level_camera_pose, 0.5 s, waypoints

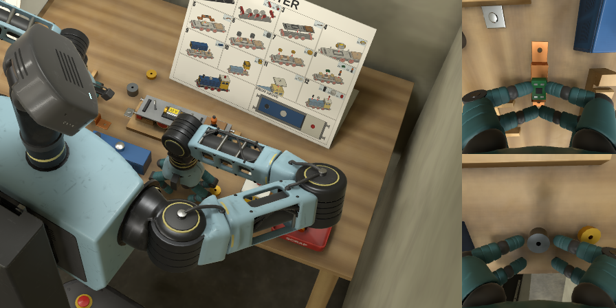R -21 1461 831, 1 100 0, 93 -1 -37, 36, tips 19 -26 110, 19 26 111, -19 25 110, -19 -26 110. L -263 1445 1024, 0 100 0, -40 0 -92, 12, tips 19 14 109, 19 -14 109, -19 -7 105, -19 7 105. Base. Camera 1459, 5 84 54, 100 -6 0
R495865458501600500593499463036t500500500i500500500m500500500r500500500 L434861506500600500460500408012t500500500i500500500m500500500r500500500 B500500500

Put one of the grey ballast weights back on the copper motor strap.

Rt500499500r500501500 L436851506500600500460500408000t500494497i500509494r500500499
